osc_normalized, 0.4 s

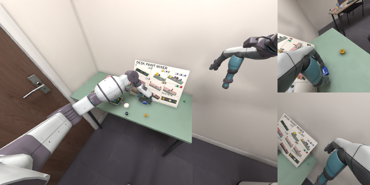R 616 -319 369, 0 0 -100, 100 0 0, 119, tips 21 -14 152, 30 130 154, 6 130 155. L 659 33 25, 1 0 -100, 14 99 1, 25, tips 21 -27 153, 22 -89 154, 9 -54 93. Base. Head 9 48. Camera 192 12 646, 66 11 -74, 16 -99 0

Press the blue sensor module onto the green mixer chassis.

[0.000, 0.000, 0.000, 0.000, 0.000, 0.000, -1.00, 0.000, 0.000, 0.000, 0.000, 0.000, 0.000, 0.000, 0.000, 0.000, -0.003, -0.002, -0.004, 0.000, 0.000, 0.000, 0.62, -0.001, -0.027, 0.000, 0.001, 0.013, 0.000, 0.000, 0.000, 0.000, 0.000, 0.000, 0.000, 0.000, 0.000]
